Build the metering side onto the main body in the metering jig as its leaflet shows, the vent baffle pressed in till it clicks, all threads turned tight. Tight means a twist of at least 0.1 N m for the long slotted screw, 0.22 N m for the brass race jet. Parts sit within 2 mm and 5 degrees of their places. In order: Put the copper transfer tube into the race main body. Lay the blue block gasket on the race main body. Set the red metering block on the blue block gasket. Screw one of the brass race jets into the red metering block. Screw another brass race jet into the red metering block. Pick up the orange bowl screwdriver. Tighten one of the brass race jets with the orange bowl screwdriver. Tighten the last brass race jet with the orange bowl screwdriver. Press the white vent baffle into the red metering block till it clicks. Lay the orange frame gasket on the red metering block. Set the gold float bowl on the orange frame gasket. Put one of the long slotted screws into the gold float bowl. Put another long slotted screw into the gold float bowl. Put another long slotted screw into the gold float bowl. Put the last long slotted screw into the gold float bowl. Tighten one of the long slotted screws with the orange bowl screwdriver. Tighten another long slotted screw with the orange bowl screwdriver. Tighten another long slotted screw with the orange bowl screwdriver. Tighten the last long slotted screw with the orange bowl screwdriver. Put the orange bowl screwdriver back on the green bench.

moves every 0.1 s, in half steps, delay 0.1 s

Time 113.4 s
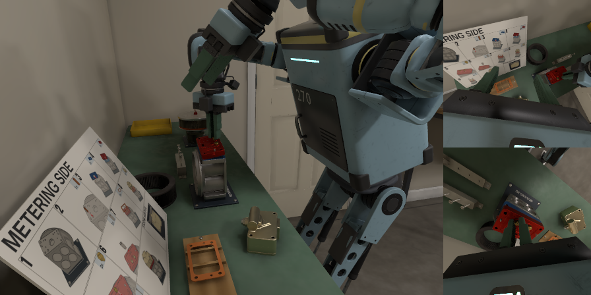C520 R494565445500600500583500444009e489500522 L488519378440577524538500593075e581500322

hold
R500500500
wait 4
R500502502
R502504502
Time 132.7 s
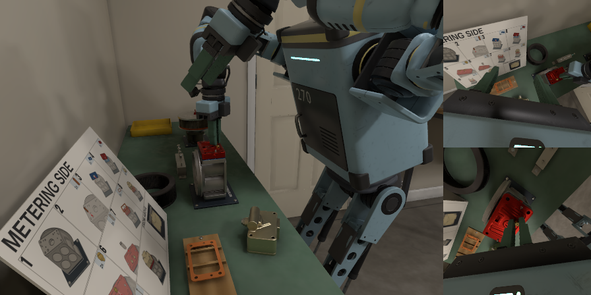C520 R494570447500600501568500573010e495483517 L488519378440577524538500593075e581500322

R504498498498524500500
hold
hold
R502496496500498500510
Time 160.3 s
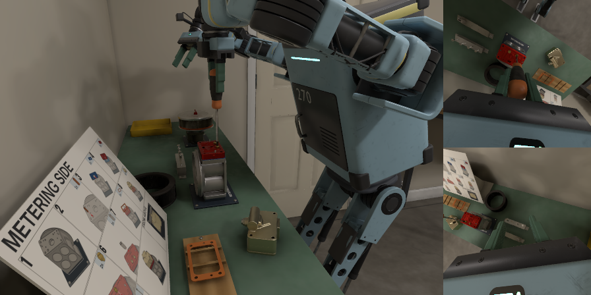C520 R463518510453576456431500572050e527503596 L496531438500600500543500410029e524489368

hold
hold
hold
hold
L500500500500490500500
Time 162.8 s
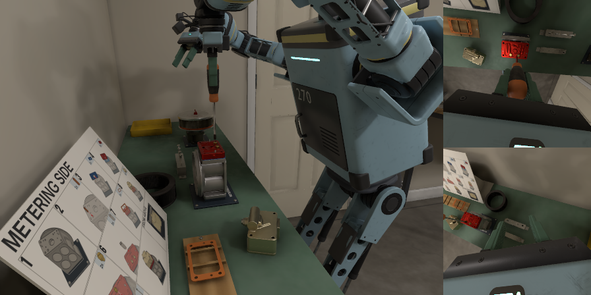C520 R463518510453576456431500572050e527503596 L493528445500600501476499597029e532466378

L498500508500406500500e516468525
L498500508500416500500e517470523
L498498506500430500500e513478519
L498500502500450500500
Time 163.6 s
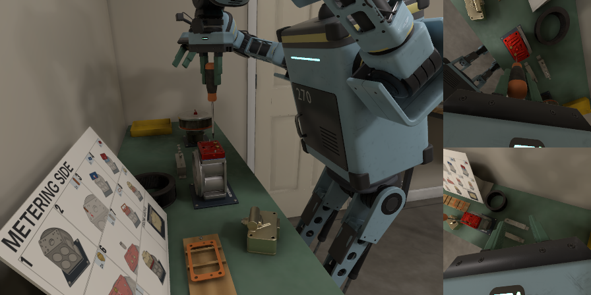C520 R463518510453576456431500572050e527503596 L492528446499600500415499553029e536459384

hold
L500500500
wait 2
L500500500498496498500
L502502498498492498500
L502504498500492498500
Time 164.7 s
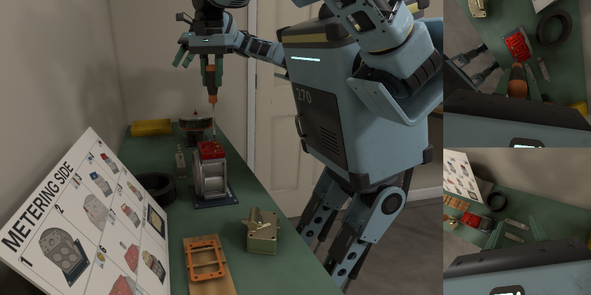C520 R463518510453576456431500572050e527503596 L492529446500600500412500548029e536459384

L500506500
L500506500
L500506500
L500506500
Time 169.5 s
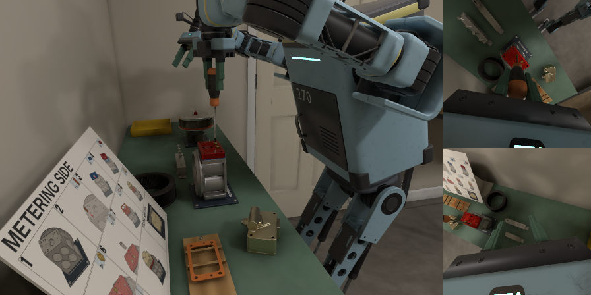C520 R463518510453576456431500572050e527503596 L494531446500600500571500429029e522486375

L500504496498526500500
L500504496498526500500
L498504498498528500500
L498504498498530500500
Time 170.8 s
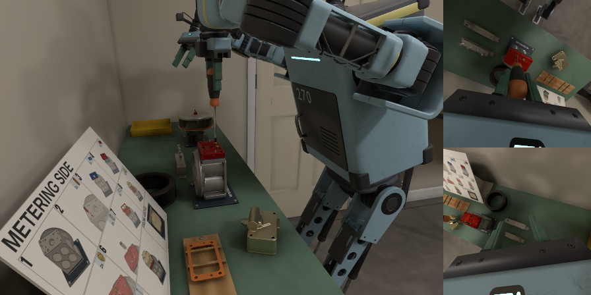C520 R463518510453576456431500572050e527503596 L494531446500600500544500410029e521489375

R512558499507512486500 L500496500500482500500
R518584499511516481500 L500486500500486500500
R522600499513520477500 L500474494500490502500
R526606500514522475500 L502476470502472508500
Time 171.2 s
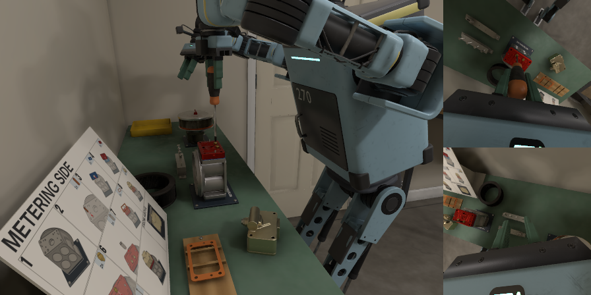C520 R466535510459585467440503580030e524505595 L494528446500600500553500415029e522487375

R526606500514522473500e477512487 L504482440503448514500
R526606498514522473500e473512482 L503486424505434518500
R526606498514522475500e469514476 L503486422505432520500
R528606500514522475500 L505486426505434518500
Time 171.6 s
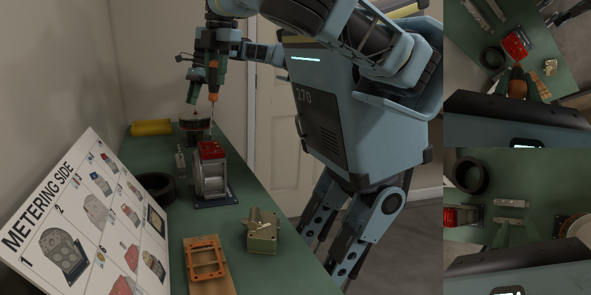C520 R472558509473594481455505589030e518508591 L494525431486599500584512447029e530484361

R528604502514522475500 L505484426507434518500
R526606500514522475500 L505486424511434521500e558490439
R526600498513522477500 L505486424513436521500e562492440
R524590497511518479500 L505484424515436521500
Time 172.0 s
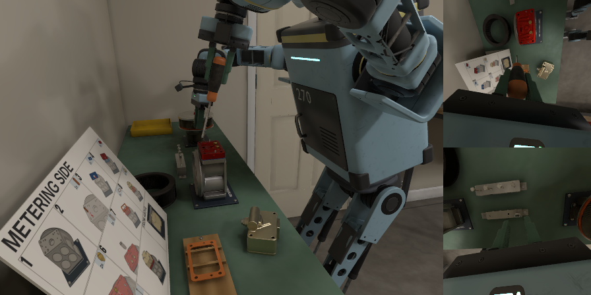C520 R478581509489599494472503596030e511515584 L495522415472596497596528494029e542482347

R520574499509516483500 L505482424517436521500
R516554501507512486500 L505486426521438521500
R510532501504506492500 L505484424523438523500
R504514500502502496500 L505484424525438524500
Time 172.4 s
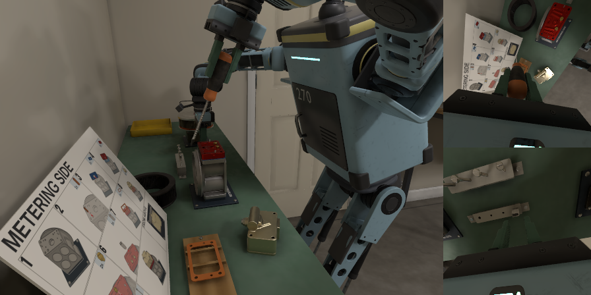C520 R481593509499600500481500598030e507519580 L496518398458591495581540542029e556485336

L505484424527440524500
L505484424529442524500e570524462
Re498492498 L505484424531442524500
L507484426533444524500
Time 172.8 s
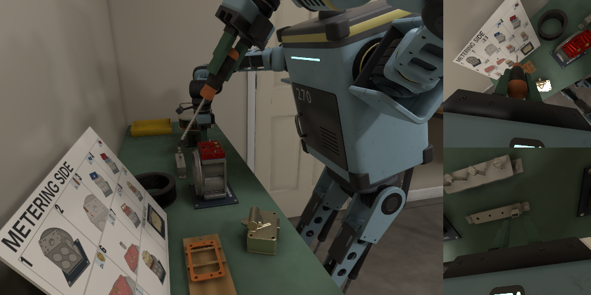C520 R481594509500600500481500598030e507519580 L497515382446584492546538580029e571491327

L507482426534446526500
L505486424536448526500
L505482426536450526500
L506484434533456524500
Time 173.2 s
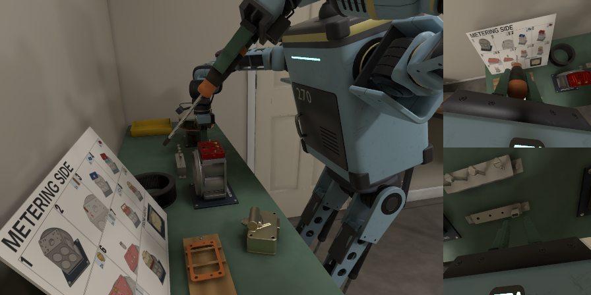C520 R481594509500600500481500598030e507519580 L498511365434574490504517598029e585500322

R500500500 L505488446527462520500
L502492462519474513500
L501494476511484509500
L501496488506492504500
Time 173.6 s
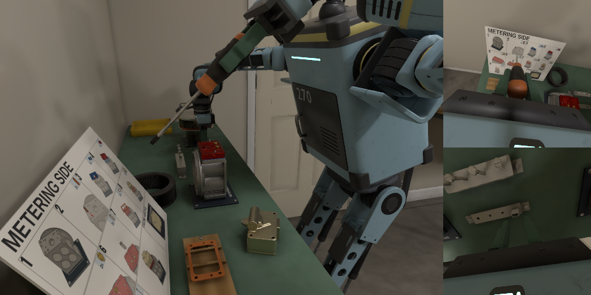C520 R481593509500600500481500598030e507519580 L498509357429569486482501598029e592504320

hold
L500500500
hold
R498502498
R492512496
R486522495
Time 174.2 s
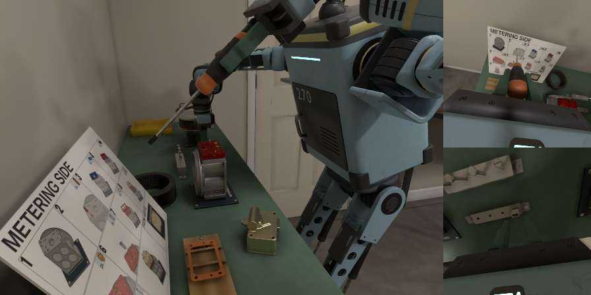C520 R481594509500600500481500598030e506519579 L498509356429569486481500598029e593504320

R490526497
R494524498
R498520500
R500518500
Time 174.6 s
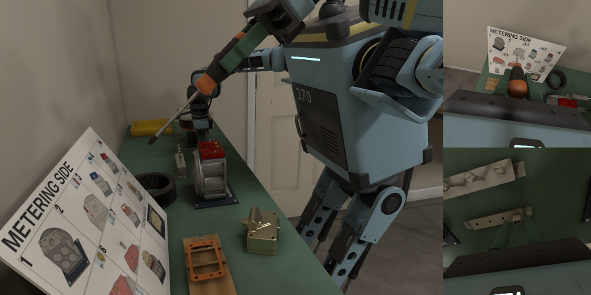C520 R479599508500600500481500598030e505522577 L498509356429569486481500598029e593504320

R500512500
R500508500
hold
hold
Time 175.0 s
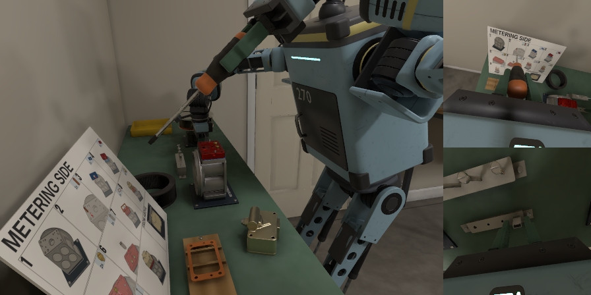C520 R479602508500600500481500598030e505523577 L498509356429569486481500598029e593504320

hold
R500500500500502500478
hold
R500500500500500500500
hold
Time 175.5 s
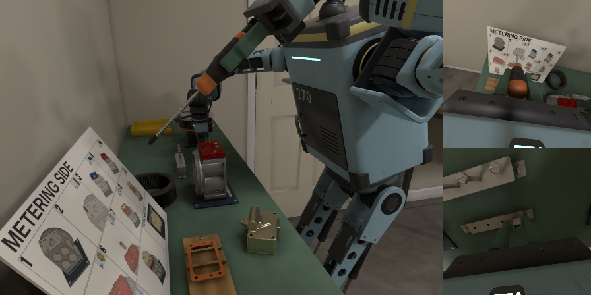C520 R479602508500600500482500598030e505523577 L498509356429569486481500598029e593504320

hold
hold
hold
hold
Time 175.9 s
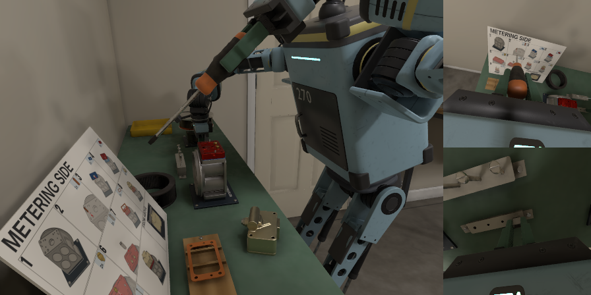C520 R479602508500600500481500598016e505523577 L498509356429569486481500598029e593504320

R500492500
R500476500
R500452492
R503426476
R504412460e483460481
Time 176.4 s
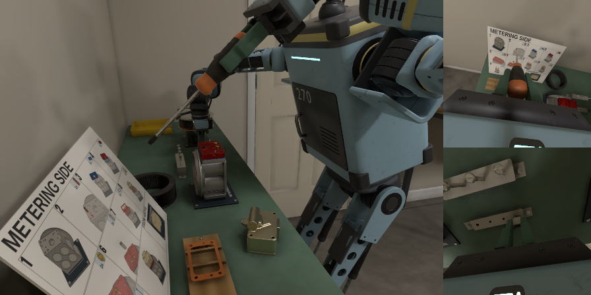C520 R479594507500600500481500598016e505519577 L498509356429569486481500598029e593504320

R505410452e480458473
R507416446e476462462
R508422436e473464454
R510434429e470468442
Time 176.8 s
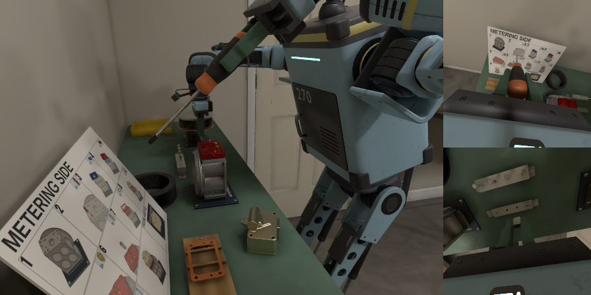C520 R480575496500600500481500598016e499510569 L498509356429569486481500598029e593504320

R509440420e470466436
R509448414498500500500
R512458411
R514466407
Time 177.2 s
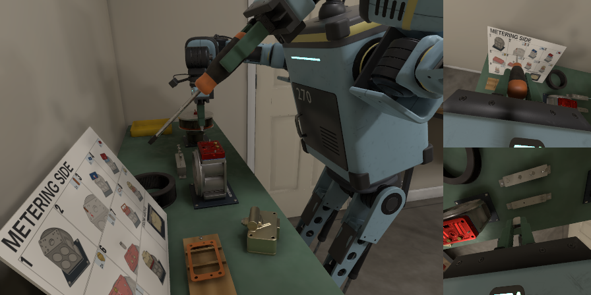C520 R483563479500600500481500598016e493504553 L498510356429569486481500598029e593504320

R514474403
R512482401
R512490401
R512500409
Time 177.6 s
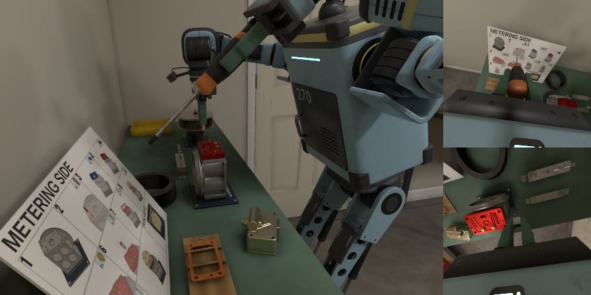C520 R485558458500600500481500598016e489502532 L498509356429569486481500598029e593504320

R511506421
R508508440
R504508460
R503506478
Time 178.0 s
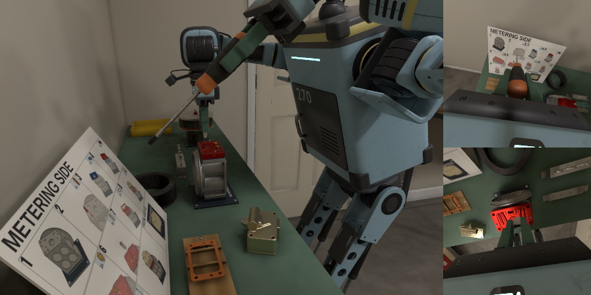C520 R487559442500600500481500598016e489503519 L498509356429569486481500598029e593504320

hold
hold
hold
hold
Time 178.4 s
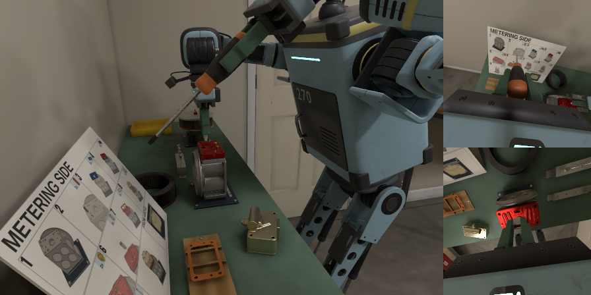C520 R488559440500600500481500598016e489503518 L498509356429569486481500598029e593504320

hold
R494510502
R490522501
R490524501502498500500e500506498
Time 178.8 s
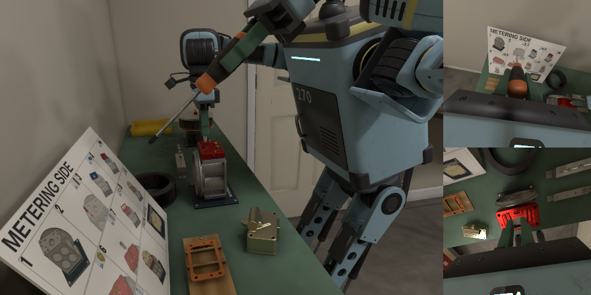C520 R487562440500600500481500598016e489504518 L499509356429569486481500598029e593504320

R494520500e500502496
hold
R500504500
hold
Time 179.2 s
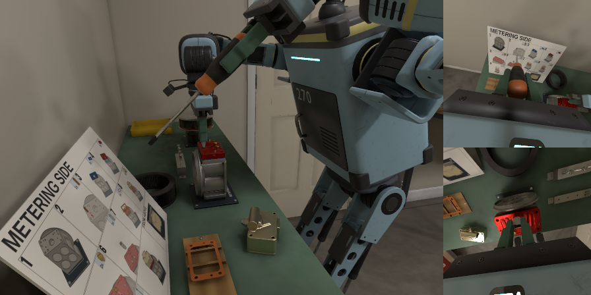C520 R486564440500600501480499598016e489505517 L498509356429569486481500598029e593504320

hold
hold
R500504500
R500506500
R500508500
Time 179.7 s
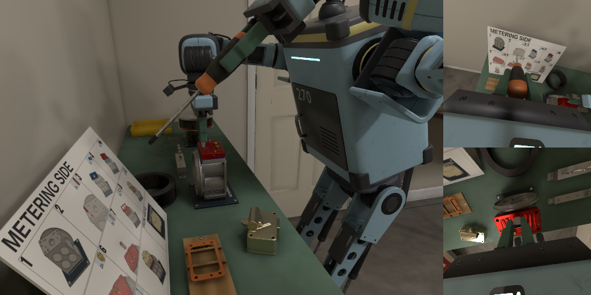C520 R486565440500600501480499598016e489505517 L498509356429569486481500598029e593504320

R500508500
R500508500
R500508502
R500508500
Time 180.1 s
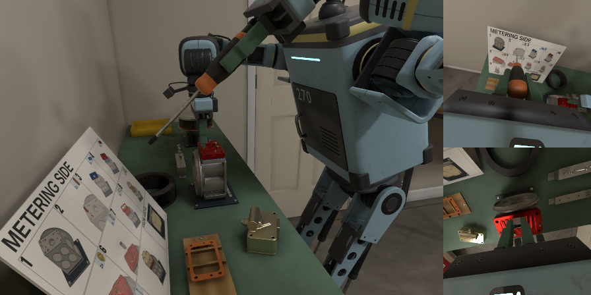C520 R486567440500600500480500598016e489506517 L498509356429569486481500598029e593504320

R500510500
R500512500498500500500
R500516500
R500518500500500500500
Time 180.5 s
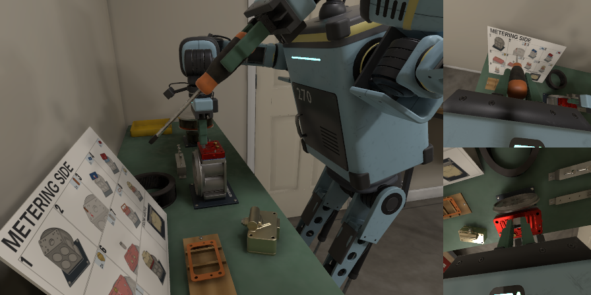C520 R486567440500600499480501598016e489506518 L499509356429569486481500598029e593504320

R500520502
R500520502
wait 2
R498502500500500500500
hold
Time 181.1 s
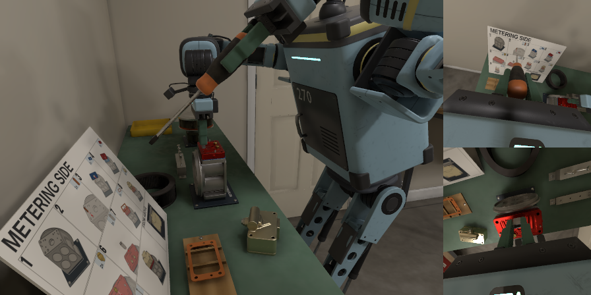C520 R486567440500600499480501598016e489506518 L499510356429569486481500598029e593504320

hold
hold
R500500500500500500500
hold
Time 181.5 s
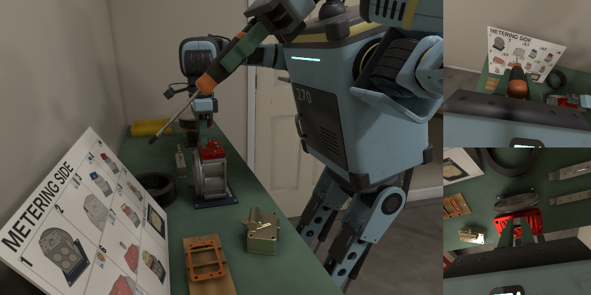C520 R486567440500600500480500598016e489506518 L499509356429569486481500598029e593504320

hold
hold
R500500500500500500512
hold
hold
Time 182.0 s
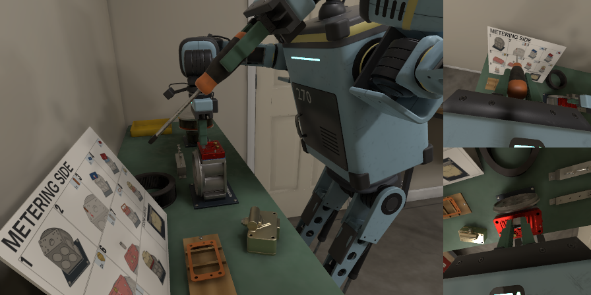C520 R486567440500600500480500598028e489506518 L498509356429569486481500598029e593504320

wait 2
R500498500
R500490502
R500472502
R500456500
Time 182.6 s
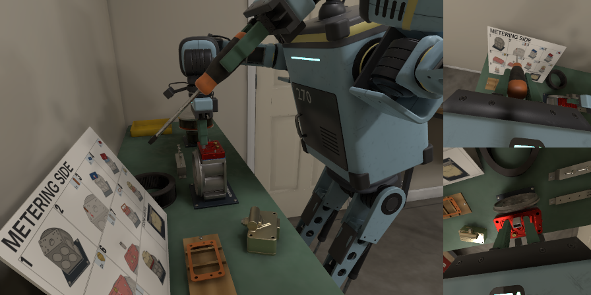C520 R486565440500600500480500598028e489505518 L498509356429569486481500598029e593504320

R500446498
R500444498
R500444500
R500448500
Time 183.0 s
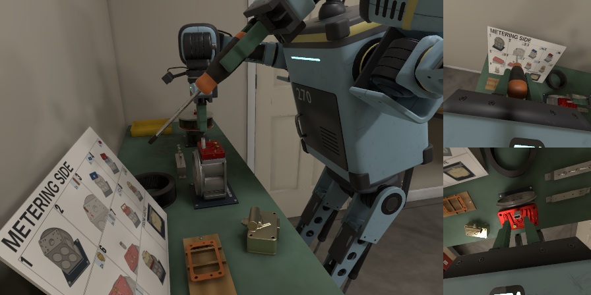C520 R486554440500600500480500598028e490499518 L498509356429569486481500598029e593504320

R500470500
R500490500
hold
hold
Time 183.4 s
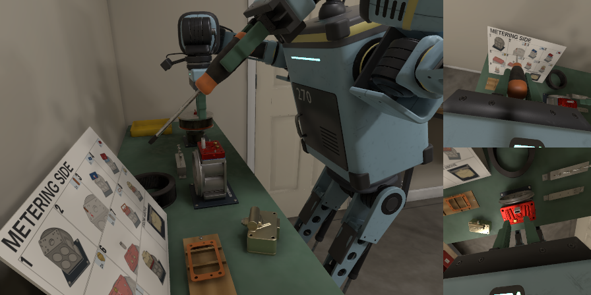C520 R486548440500600500480500598028e490497518 L498509356429569486481500598029e593504320

B500500501
B503499510
B507499526
B512498543
B516498556
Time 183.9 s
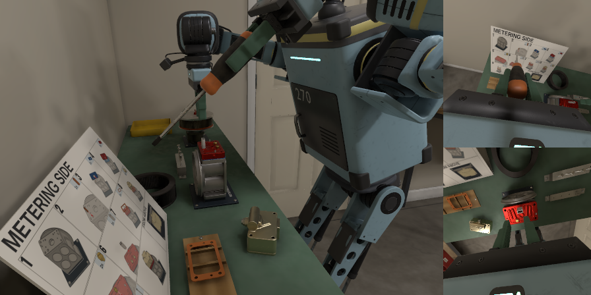C520 R485548435500600500475500597028e484497510 L503509352429568482476500597029e600504321

B518497564
B519497566
B518497563
B515498555
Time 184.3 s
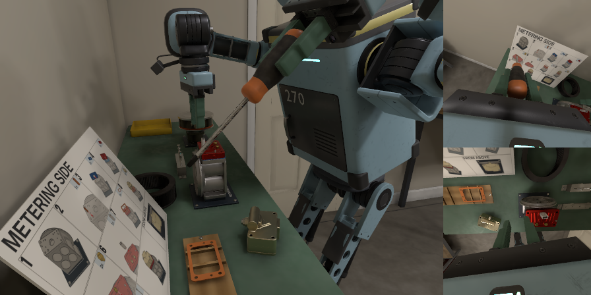C520 R485548414500600500457500590028e470497488 L518509336434568469458500591029e620504324

B512498543
B508499528
hold
hold
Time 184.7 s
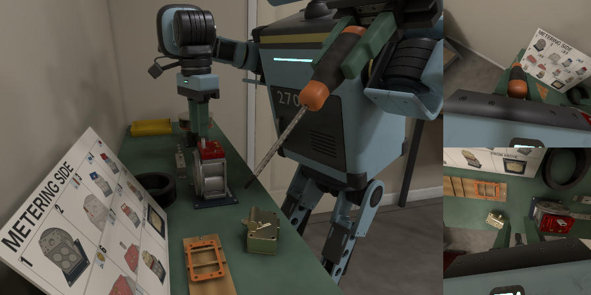C520 R487548402500600500447500585028e464497476 L529509328438569462448500585029e630504327

hold
hold
hold
R499504497500498500540
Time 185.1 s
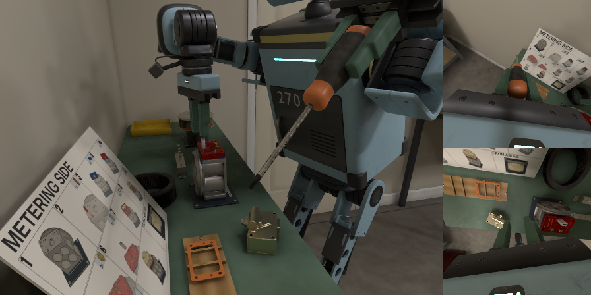C520 R487548403500600500447500585028e465497477 L529509328438569462448500585029e629504327

R499518487496486500540
R501536474493470501540
R500554461488456501530
R500564452486448502500
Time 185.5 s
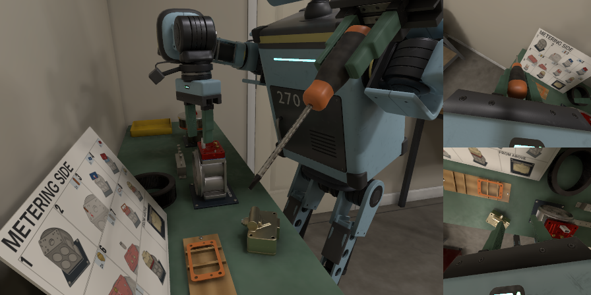C520 R487553399500600496435503576069e465502474 L529509328438569462448500585029e629504327

R499570449486444502500
R499570449483442503500
R499572449482442505500
R499570449483442508500
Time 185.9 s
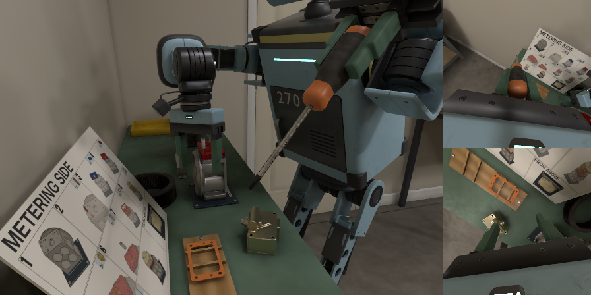C520 R487568387502599485409508542078e466513470 L529509328438569462448500585029e629504327

R499570447483442510500
R500568450483446510500
R500560456485452509500
R499550462486458507500
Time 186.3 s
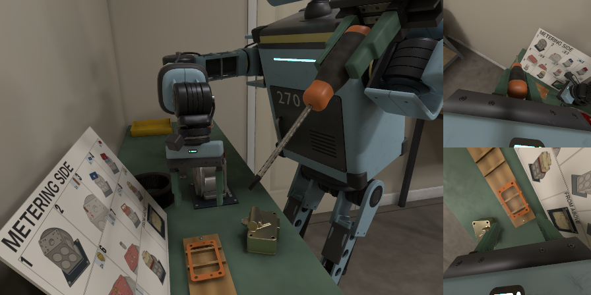C520 R487583376504597475400504500078e469523465 L529509328438569462448500585029e629504327

R501536474489470506500
R500522485494482504500
R501510494
R501504498
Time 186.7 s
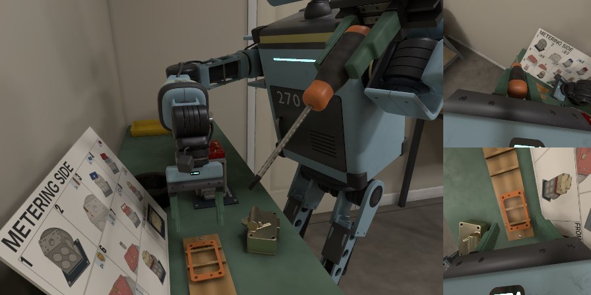C520 R487590371506595470402500480078e471527464 L529509328438569462448500585029e629504327

hold
hold
hold
R502512496
R503526493
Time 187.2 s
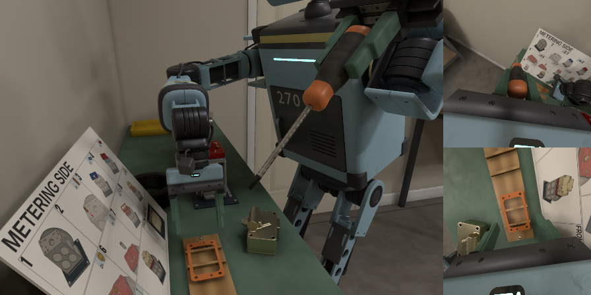C520 R487590371506595470402500480078e472527463 L529509328438569462448500585029e629504327

R507538490500498500500
R508544488
R509546491
R506540492
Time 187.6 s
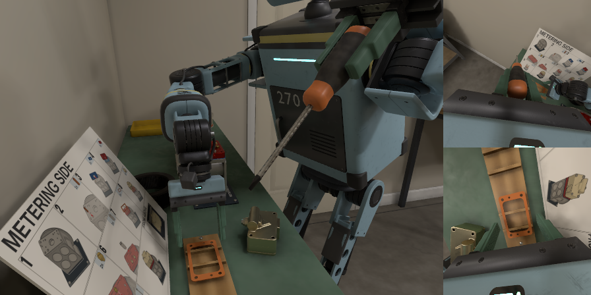C520 R489599369507595470402500480078e475533461 L529509328438569462448500585029e629504327

R502530495
R501520498
R500512500
R500508500
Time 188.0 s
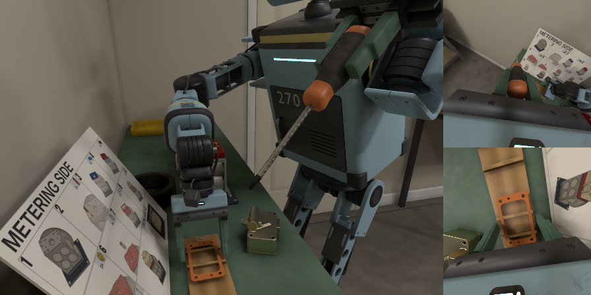C520 R489605368506595470402500480078e477535459 L529509328438569462448500585029e629504327

hold
hold
hold
R500500500500500500497
hold
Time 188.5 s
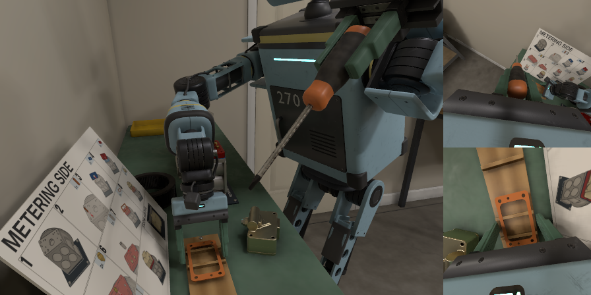C520 R489605368506595470402500480078e477536459 L529509328438569462448500585029e629504327

R500500500500500500497
hold
R500500500500500500497
hold
